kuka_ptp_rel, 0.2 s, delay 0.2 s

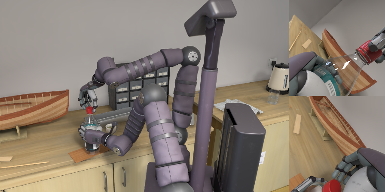R joints -7 -14 7 128 -55 51 66, 475 -290 248, 0 0 -100, 88 -47 0, 41, tips 15 13 140, 21 70 141, 4 70 140, -12 70 136, -27 73 121. L joints -74 59 -15 110 39 -64 72, 489 -329 140, 40 -91 -2, -91 -40 -5, 27, tips 15 -21 138, 20 -64 139, 4 -62 139, -12 -63 136, -27 -72 120. Torso joints 489. Camera 115 851 806, 8 -92 -39, -100 -9 1

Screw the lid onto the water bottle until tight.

R: GRIP(29.9)
R: SET_thumb({thumb_x 0.1, thumb_y 4.1, thumb_z 0.0})
R: SET_index({index_x 0.0, index_y -3.4, index_z 0.0})
R: SET_middle({middle_x 0.0, middle_y -3.3, middle_z 0.0})
R: SET_ring({ring_x 0.0, ring_y -3.4, ring_z 0.0})
R: SET_little({little_x 0.0, little_y -3.3, little_z 0.0})
L: GRIP(12.0)
